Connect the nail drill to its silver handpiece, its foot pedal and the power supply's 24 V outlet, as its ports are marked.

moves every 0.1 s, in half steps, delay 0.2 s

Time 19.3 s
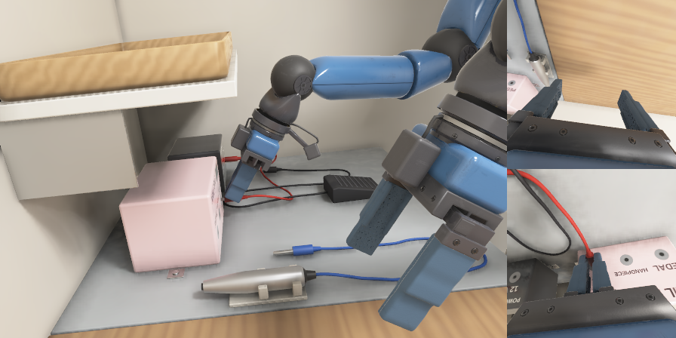C520 R482572416447585498505500400011e588523445 L521554324447585499502500400094e622534349

hold
hold
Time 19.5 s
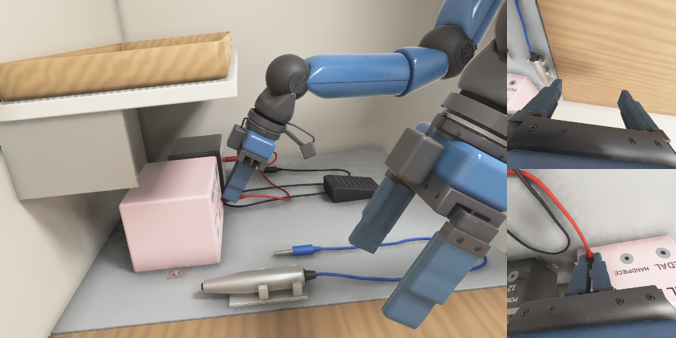C520 R481572416448586498504500400011e586521444 L522554324447585499502500400094e622534349

R493496500
R503498499
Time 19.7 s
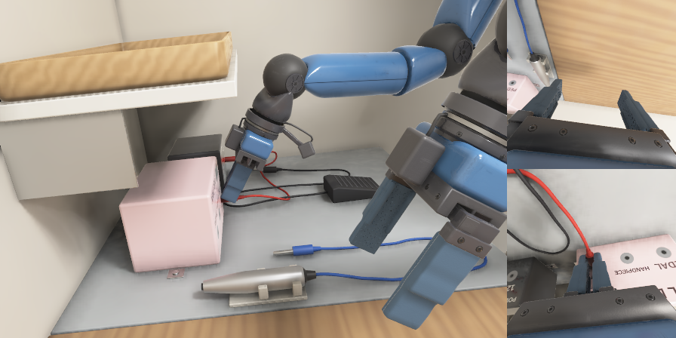C520 R481572416449586498504500400011e585521444 L522554324447585499502500400094e622535349

R506500499
R503500499499500502519
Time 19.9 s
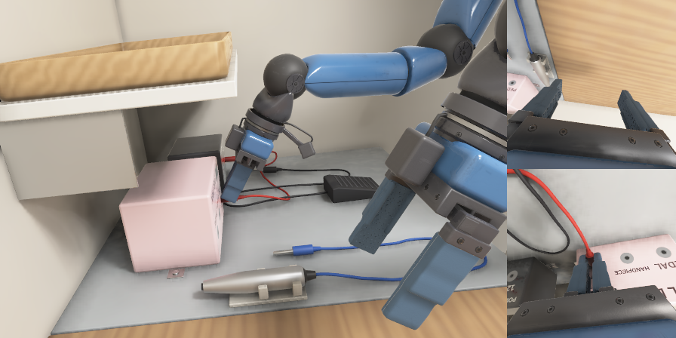C520 R481572416448586498504500400011e586521444 L521554324447585499502500400094e622535349

R503498499
hold
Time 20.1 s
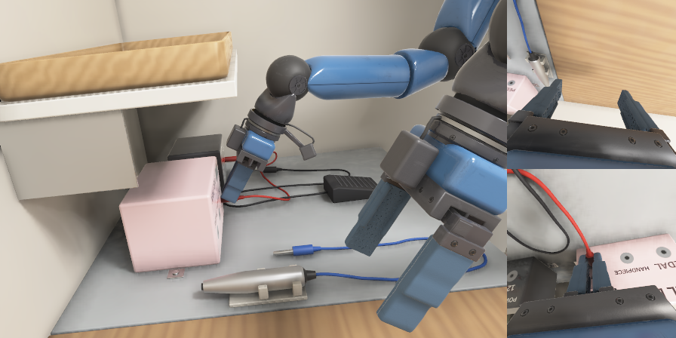C520 R481572416447585498504500400011e588522445 L521555324447585499502500400094e622534349

hold
hold
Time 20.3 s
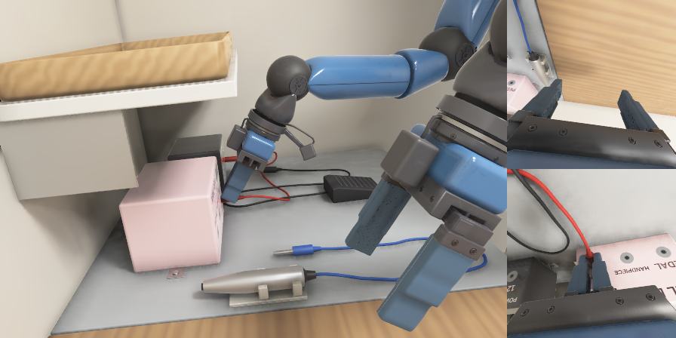C520 R481572416447585498504500400017e587522445 L521554324447585499502500400094e622534349

hold
R504498500
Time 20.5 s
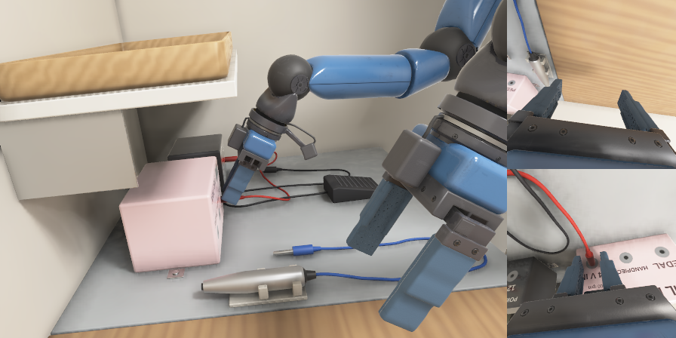C520 R481572416447585498504500400030e588522445 L521554324447585499502500400094e622534349

R518480502
R535460496
R552452478
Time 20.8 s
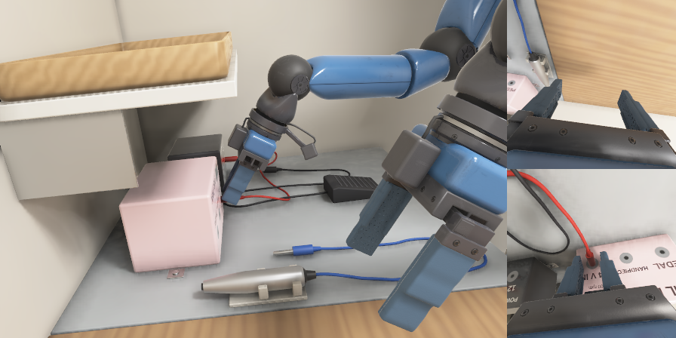C520 R482572416447585497504500400030e588523445 L521555324447585499502500400094e622534349

R564456455
R563474433
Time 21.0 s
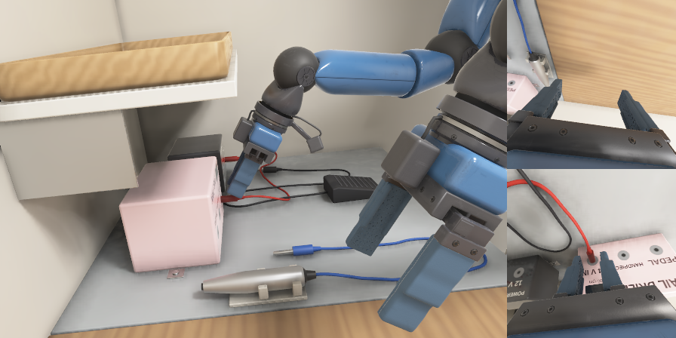C520 R485568416447585497504500400030e591524445 L521555324447585499502500400094e622534349

R556492417
R552500410
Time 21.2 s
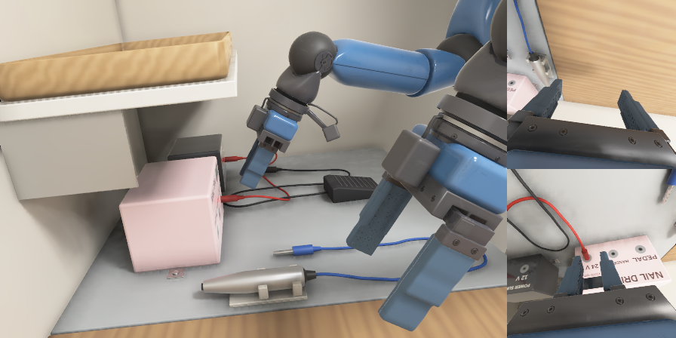C520 R490564413447585497504500400030e596526445 L521555324447585499502500400094e622534349

R549502410
R547514416501502498500
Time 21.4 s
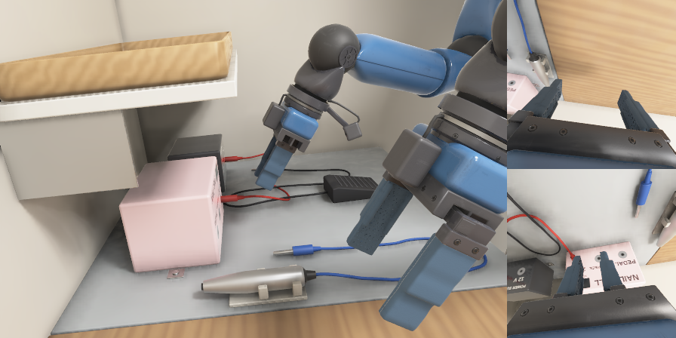C520 R497562405447585498504500400030e598527442 L521554324447585499502500400094e622534349

R544528426
R530538453
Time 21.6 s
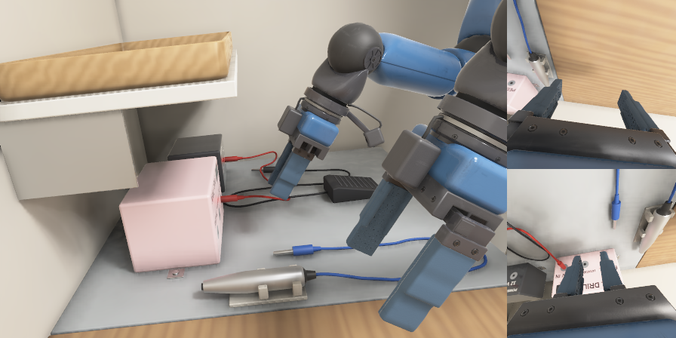C520 R504562392447585498504500400030e600527438 L521555324447585499502500400094e622534349

R513540480
R503526495
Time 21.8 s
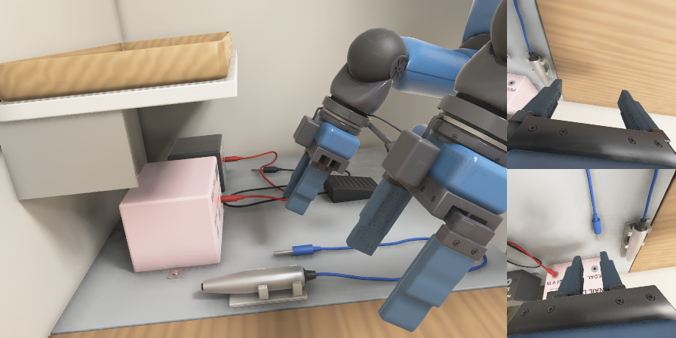C520 R509565384447585499503501400030e601526435 L521555324447585499502500400094e622534349

hold
hold
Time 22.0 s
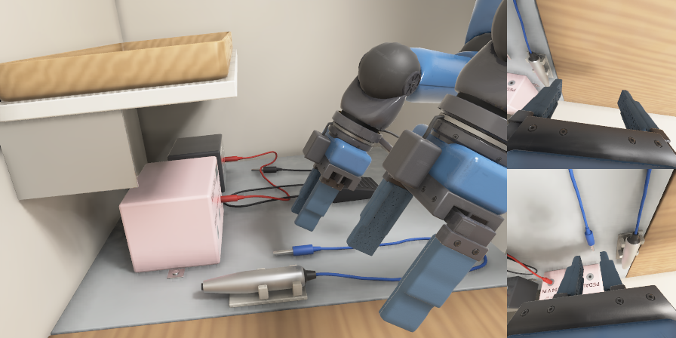C520 R511570381447585499503501400030e602526434 L521555324447585499502500400094e622534349

hold
R500520500498498499500
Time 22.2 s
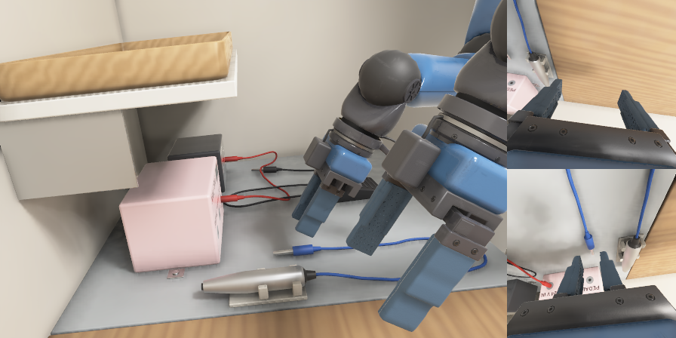C520 R511571381447585499503500400030e602526434 L521555324447585499502500400094e622534349

R498538499
R498540499
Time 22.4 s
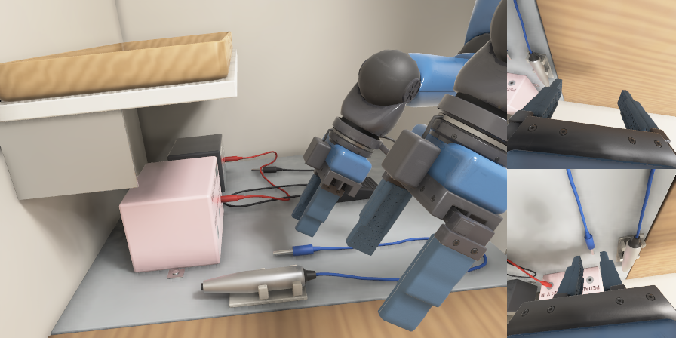C520 R510571381447585499503500400030e602526434 L521555324447585499502500400094e622534349

R500530500
R500520500
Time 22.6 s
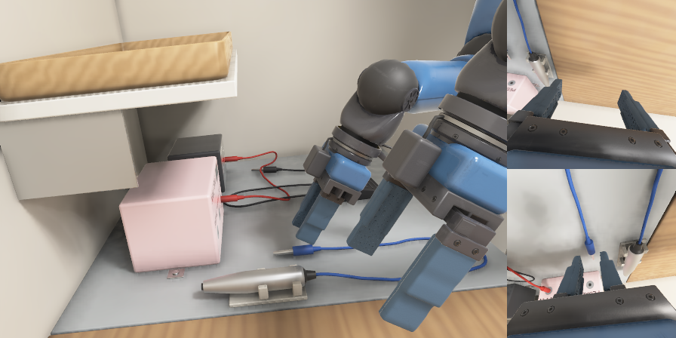C520 R510575381448585498504500400030e602526435 L521554324447585499502500400094e622534349

R500514500
hold
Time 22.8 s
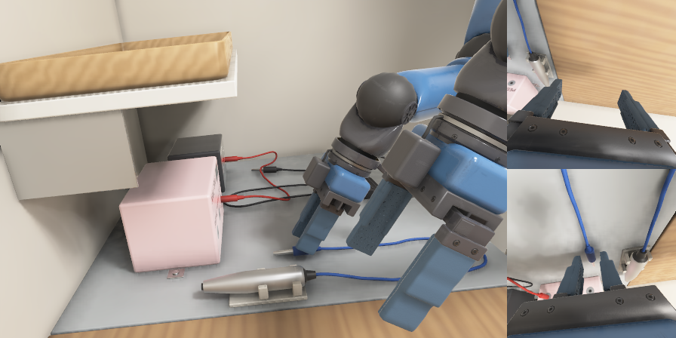C520 R510578381448585498504500400030e601526434 L521555324447585499502500400094e622534349

hold
R500500500500500500470
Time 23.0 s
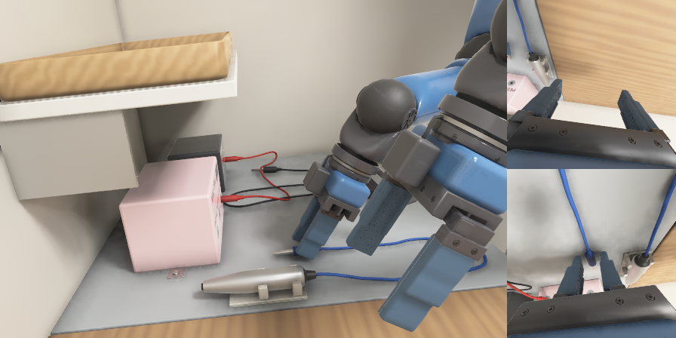C520 R510580381448585498504500400030e601526434 L521555324447585499502500400094e622534349

hold
hold
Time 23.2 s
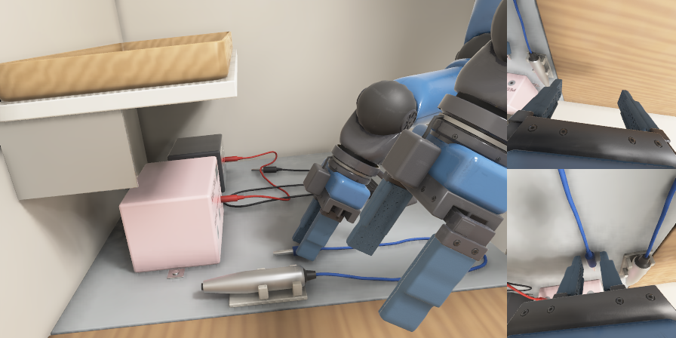C520 R510581381448585498504500400030e601526434 L521555324447585499502500400094e622534349

hold
hold
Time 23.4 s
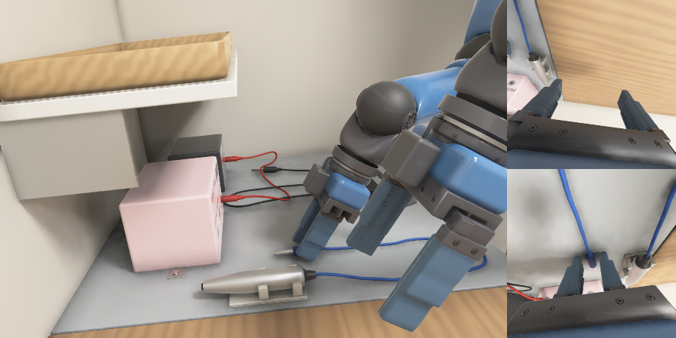C520 R510581381448585498504500400030e601526434 L521555324447585499502500400094e622534349

hold
hold
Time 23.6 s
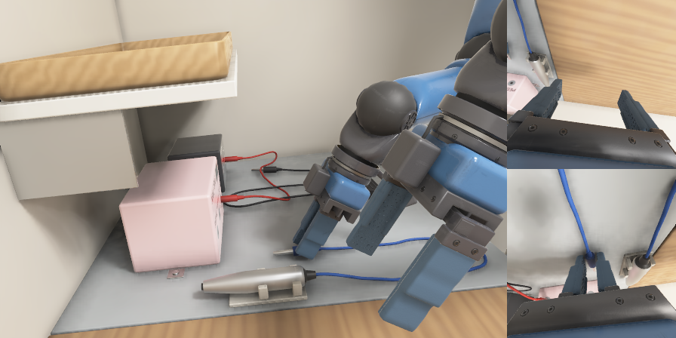C520 R510581381448585498504500400021e601526434 L521555324447585499502500400094e622534349

hold
R502474501
R499450506
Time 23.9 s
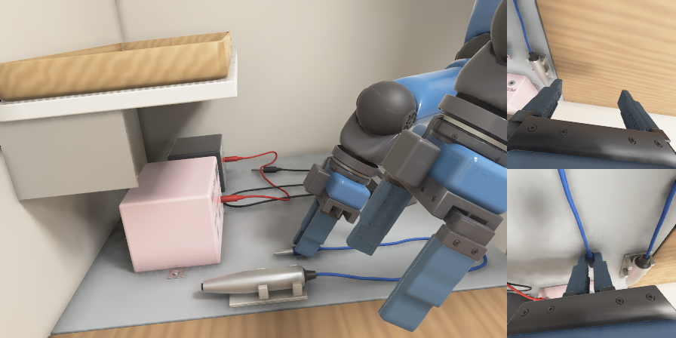C520 R510581381448585498504500400013e601526434 L521555324447585499502500400094e622534349

R486440527
R474442550
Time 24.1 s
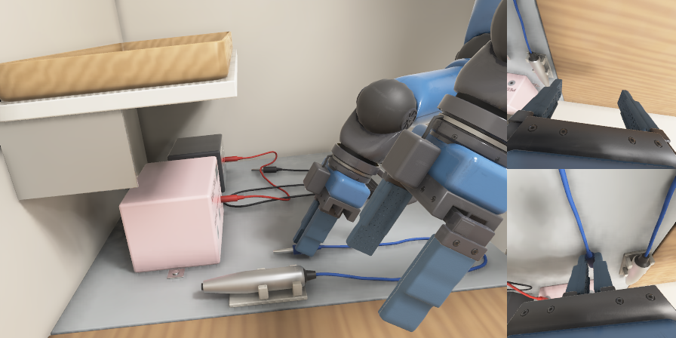C520 R510578381447585497504500400013e602526435 L521555324447585499502500400094e622534349

R462464568
R455492576
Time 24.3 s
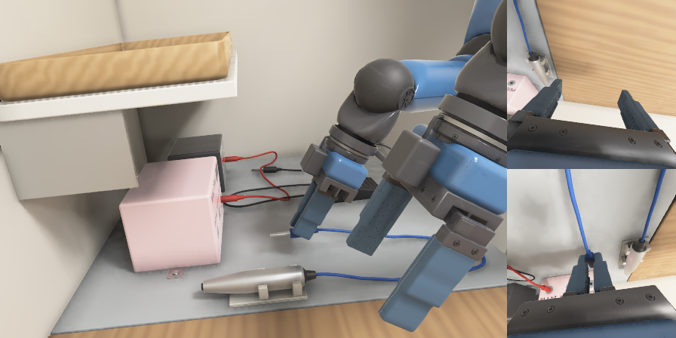C520 R509572383448585497504500400013e601526436 L521555324447585499502500400094e622534349

R448512564501500503500
R449520544
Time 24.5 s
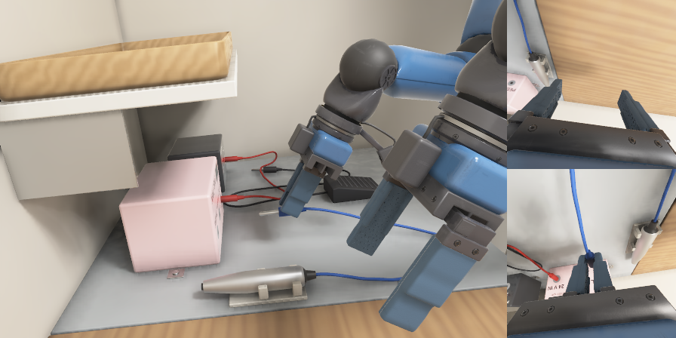C520 R506568388448585497504499400013e600527438 L521554324447585499502500400094e622534349

R455520524
R464518508500500500500
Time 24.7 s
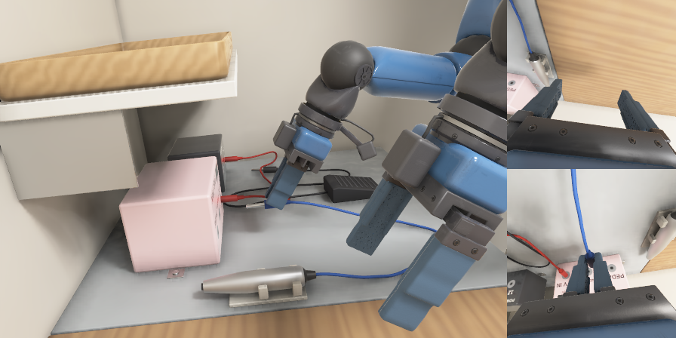C520 R499569398447585497504499400013e598527441 L521554324447585499502500400094e622534349

R480510502
hold
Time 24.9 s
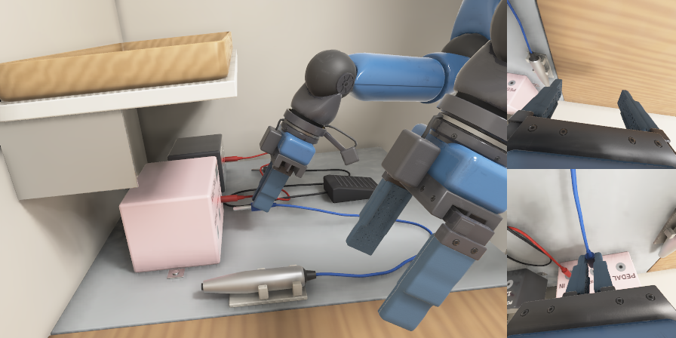C520 R494571401447585497504500400013e595525441 L521554324447585499502500400094e622534349

hold
hold
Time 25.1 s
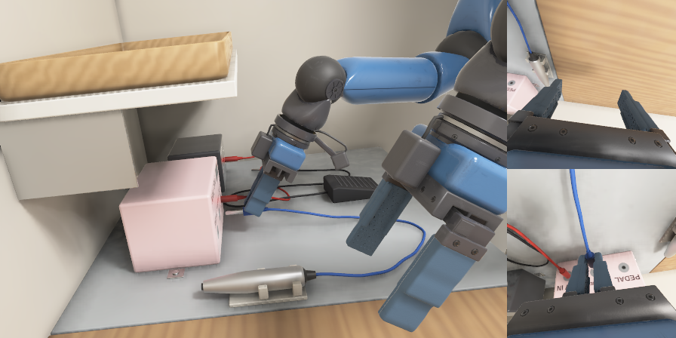C520 R491573401447585497504500400013e593524440 L521555324447585499502500400094e622534349

hold
hold
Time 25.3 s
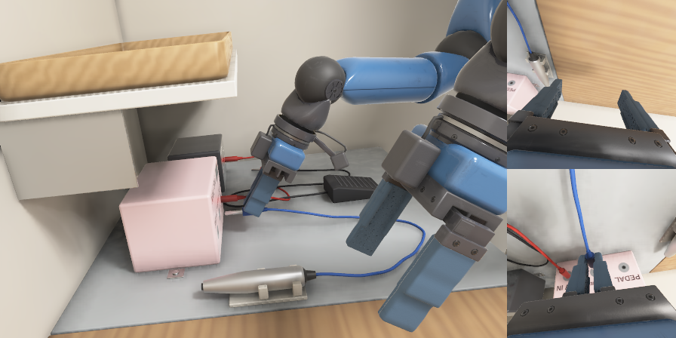C520 R491572401447585497504500400013e593524440 L521555324447585499502500400094e622534349

R493502500
R486502500
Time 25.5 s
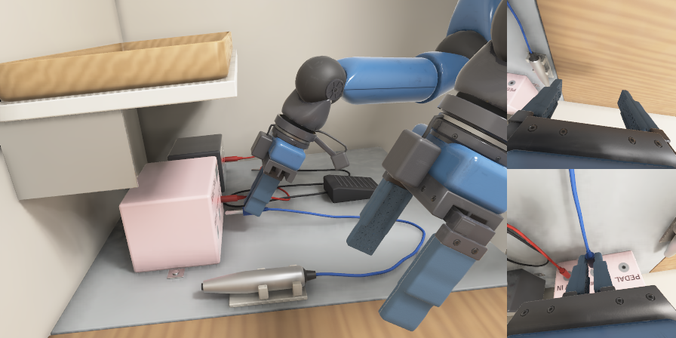C520 R492572401447585497504500400013e593524440 L521554324447585499502500400094e622534349

R481500500
R479498499
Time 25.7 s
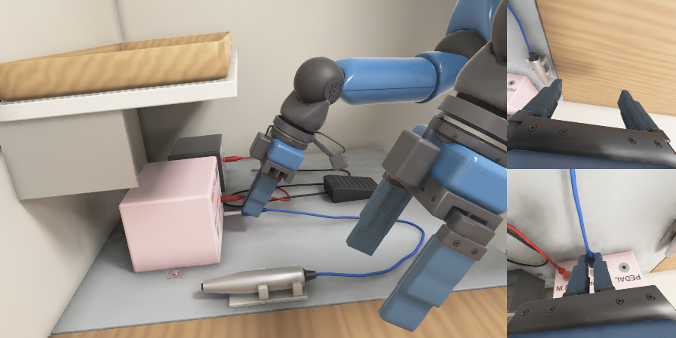C520 R490573401447585497504500400013e593524440 L521555324447585499502500400094e622534349

R477496500
R475498499
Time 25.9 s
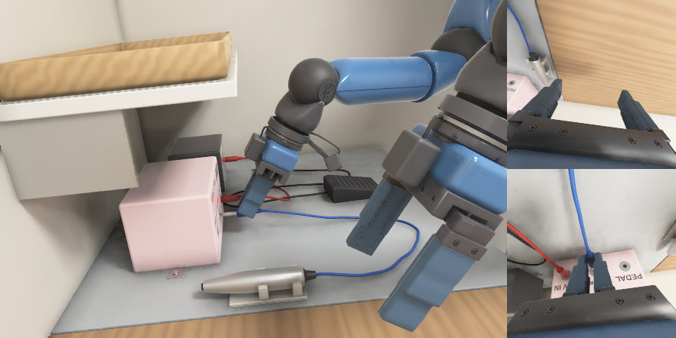C520 R488573401447585497504500400013e591523440 L521555324447585499502500400094e622534349

R473498497
R472496499
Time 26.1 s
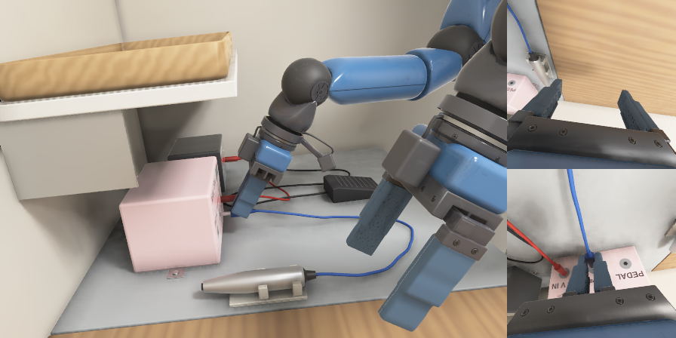C520 R486573401447585497504500400013e589522439 L521554324447585499502500400094e622534349

R468494499
R463494498
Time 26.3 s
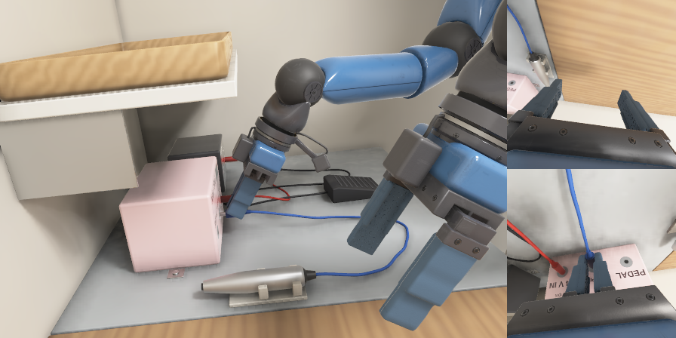C520 R484573401448585498504500400013e586520438 L521554324447585499502500400094e622534349

hold
R479494499
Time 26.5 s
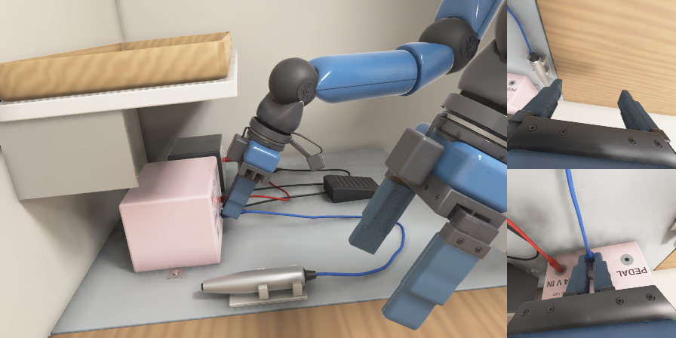C520 R482573401449586498504500400013e584518437 L522554324447585499502500400094e622535349

hold
hold
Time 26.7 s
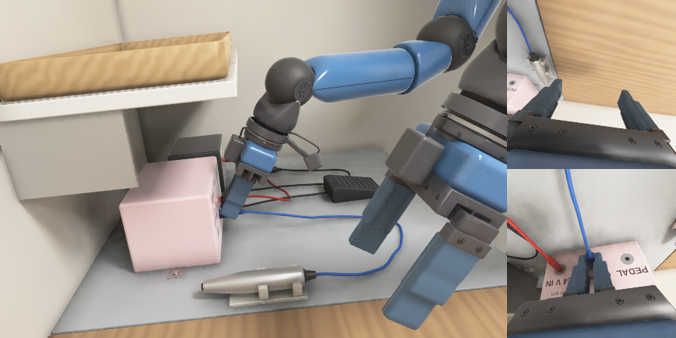C520 R482573401449586498504500400013e583517437 L522554324447585499502500400094e622534349

R491498499
R503500499
R504500500
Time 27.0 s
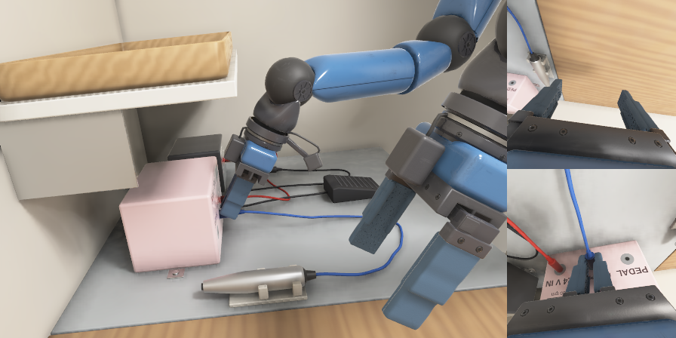C520 R482573401449586498504500400013e583517437 L522554324447585499502500400094e622534349

R504500500499498502517
hold
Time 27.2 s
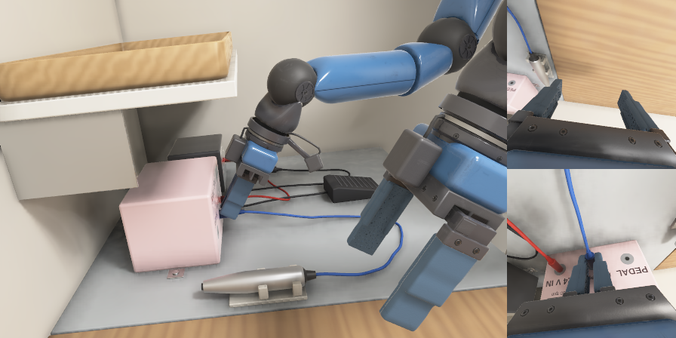C520 R482573401448585498504500400013e584518437 L521555324447585499502500400094e622534349

R503500499
hold
